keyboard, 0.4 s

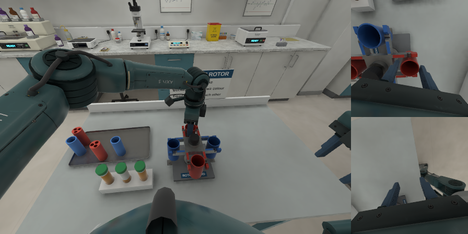R 369 288 153, 0 100 0, 8 0 -100, 53. L 61 390 369, 0 100 1, 19 0 98, 53. Base. Camera 521, 0 67 74, 100 0 0

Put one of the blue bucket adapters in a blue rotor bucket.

L> r14
